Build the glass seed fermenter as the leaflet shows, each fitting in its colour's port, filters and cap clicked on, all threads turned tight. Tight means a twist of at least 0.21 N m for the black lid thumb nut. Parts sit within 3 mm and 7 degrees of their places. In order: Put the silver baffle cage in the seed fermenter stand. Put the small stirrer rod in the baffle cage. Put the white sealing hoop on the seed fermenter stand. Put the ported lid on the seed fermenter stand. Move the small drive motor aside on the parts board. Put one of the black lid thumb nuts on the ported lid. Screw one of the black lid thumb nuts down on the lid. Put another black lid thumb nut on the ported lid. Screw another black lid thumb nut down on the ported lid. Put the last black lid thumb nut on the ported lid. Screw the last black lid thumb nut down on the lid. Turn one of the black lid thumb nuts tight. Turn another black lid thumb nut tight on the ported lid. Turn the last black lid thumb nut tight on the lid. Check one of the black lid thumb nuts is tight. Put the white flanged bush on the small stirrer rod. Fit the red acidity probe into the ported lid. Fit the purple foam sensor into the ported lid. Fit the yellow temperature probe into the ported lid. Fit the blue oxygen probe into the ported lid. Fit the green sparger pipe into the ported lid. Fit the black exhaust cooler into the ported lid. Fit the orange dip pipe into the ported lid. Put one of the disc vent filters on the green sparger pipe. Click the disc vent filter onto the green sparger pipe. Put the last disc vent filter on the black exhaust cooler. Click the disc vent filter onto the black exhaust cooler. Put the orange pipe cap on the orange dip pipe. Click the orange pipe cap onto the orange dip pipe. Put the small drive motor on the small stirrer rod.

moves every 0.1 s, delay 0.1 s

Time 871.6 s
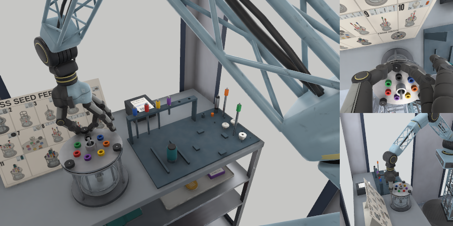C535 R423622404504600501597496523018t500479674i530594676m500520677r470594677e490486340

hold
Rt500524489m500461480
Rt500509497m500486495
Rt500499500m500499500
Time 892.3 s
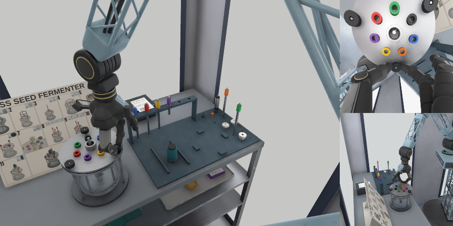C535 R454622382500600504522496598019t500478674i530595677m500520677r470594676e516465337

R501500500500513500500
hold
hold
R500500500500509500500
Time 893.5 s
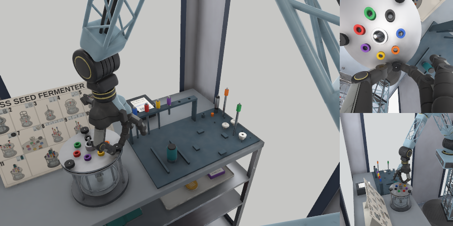C535 R455622382502600503559496580018t500478674i530595677m500520677r470594676e511465332

hold
R500500500499506500500
R500500500499511500500
R500500500500513500500
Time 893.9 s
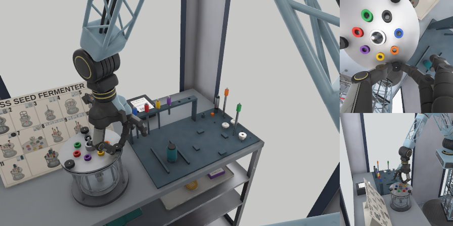C535 R455622382502600502564497577019t500478674i530595677m500519677r470594676e511465332

R500500500500512500500
R500500500500509500500
hold
hold
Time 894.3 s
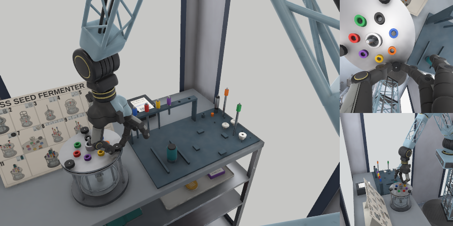C535 R455622382502600503572497570019t500478674i530595677m500520677r470594676e510465331

Rt500525489m500460478
Rt500509497m500485495
Rt500499500m500500501
Rm500501500
Rt500499500
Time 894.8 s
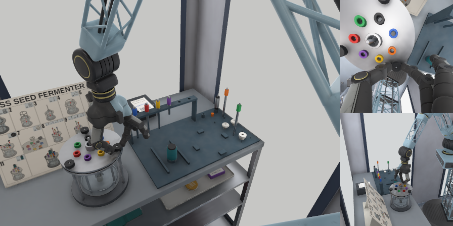C535 R455622382502600503572497569022t500476675i530595677m500521678r470594676e510465331

Rm500500499
Rt500497500i500502499m500502499r500502499
Rt500493500i500511494m500507499r500511495
Rt500491501i500517491m500508500r500520489
Rt500490501i500517490m500505500r500517490
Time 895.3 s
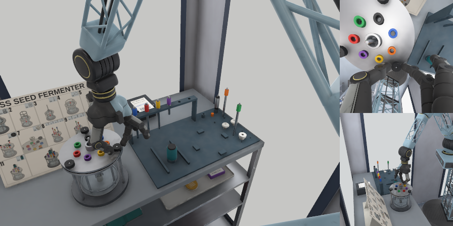C535 R455622382502600502573497569030t500473674i530600674m500526677r470600673e510465331

R500500500500498500500t500491502i500516489m500502501r500516489
R500499500500489500500t500492502i500512491r500512491e506500505
R500497500500478500500i500511491
R501497499500466500500r500506495
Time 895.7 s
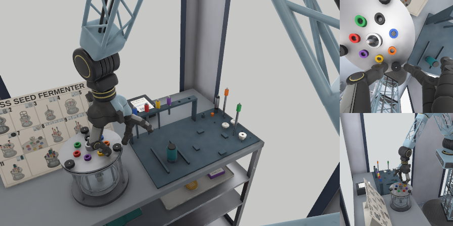C535 R455621382502600503566497575042t500464676i530619662m500530678r470620661e512465333

R501498499500459500500t500501500r500504497
R500499500500458500500t500505500i500502498
R500499501500461500500t500506499
R500499500500469500500
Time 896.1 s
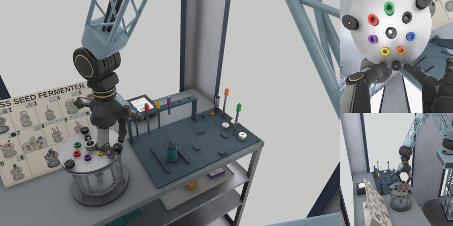C535 R455621382501600503523496597043t500463677i530624658m500530678r470625657e516465336

R500499499500479500500
R500500499500487500500t500502500
R500500500500492500500
R501500500499495500500
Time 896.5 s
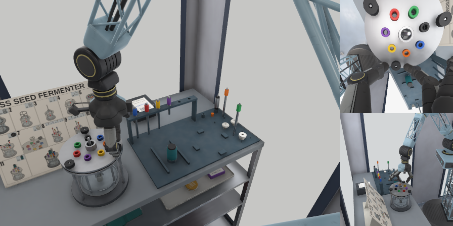C535 R455621382500600504487496599038t500468676i530624657m500530678r470625657e520465339

hold
R501500500500499501500
hold
R500500500500500500500
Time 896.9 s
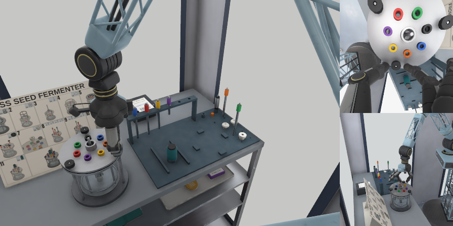C535 R455621382499600503484497599037t500469676i530624657m500530678r470625657e520465340

hold
hold
hold
R500501499t500502500m500498500
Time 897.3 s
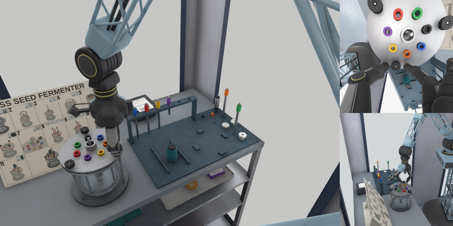C535 R455621383499600503484497599037t500469676i530624657m500530678r470625657e520465340

R500502499t500505500m500494500
R500502499t500509500m500491500
R500501500500501500500t500510500m500489500
R500501500500506500500t500509497i500498502m500487495r500498501
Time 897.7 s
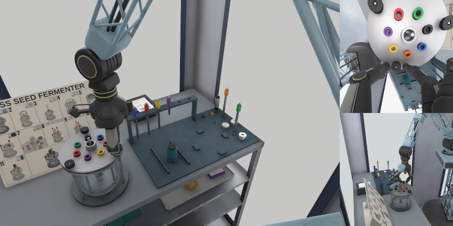C535 R455621382500600503484497599029t500472676i530624657m500525678r470625657e520466340

R500502500500512500500t500520492i500494505m500470486r500495504e497500499
R500502500500516500500t500531484i500493506m500454472r500493506
R500501500500515500500t500533482i500492506m500451469r500492506
R500500500500510500500t500534483i500492506r500492506
